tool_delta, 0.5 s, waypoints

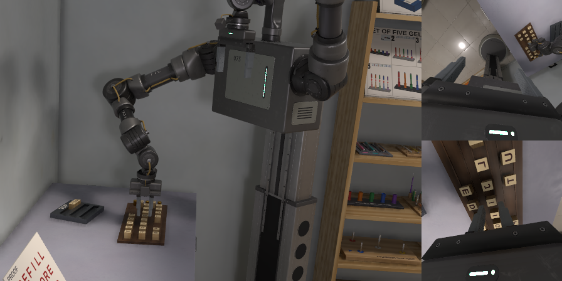R -178 751 1872, 0 100 0, 100 0 5, 30. L 82 184 1609, 0 100 0, -63 0 77, 110. Camera 1562, 2 24 97, 100 -8 0

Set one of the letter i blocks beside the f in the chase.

R500500506500500500500 L500500500500500500500
